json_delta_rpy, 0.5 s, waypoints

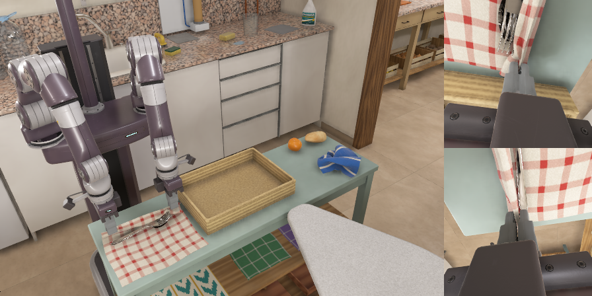R 422 -122 56, -1 0 -100, 100 -1 -1, 7. L 424 83 49, -1 0 -100, -100 2 1, 3. Base. Camera 1292 -233 844, -72 43 -55, 54 84 -5

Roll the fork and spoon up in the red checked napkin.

{"right": {"position": {"x": 41.2, "y": -3.3, "z": -27.7}, "rotation": {"roll": -0.1, "pitch": -0.1, "yaw": 0.0}, "grip": 0.06}, "left": {"position": {"x": 40.6, "y": -3.1, "z": -31.0}, "rotation": {"roll": 0.0, "pitch": -0.1, "yaw": 0.0}, "grip": 0.06}}
